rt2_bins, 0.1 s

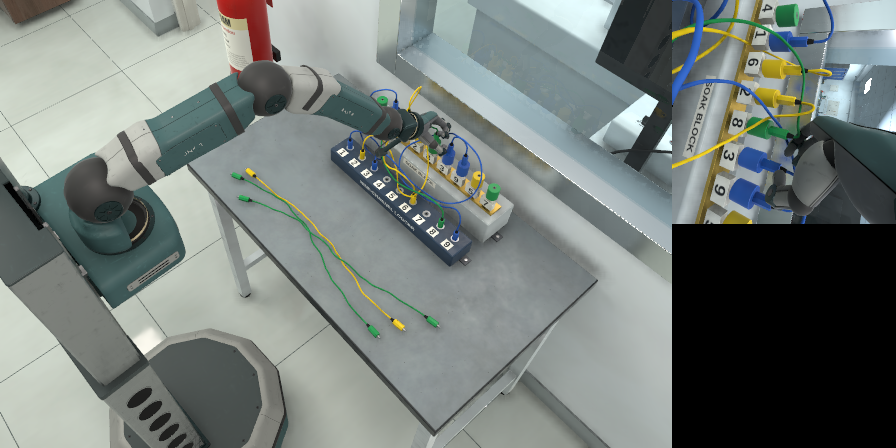R 820 -204 989, 40 -65 -64, 84 55 -4, 13, tips 17 28 106, 17 69 107, 6 44 76. Base. Camera -70 -766 2125, 38 42 -82, 73 -68 -1

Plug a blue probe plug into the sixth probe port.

0 121 135 142 130 129 130 221 128 128 128 128 127 129 128 128 128 128 128 128
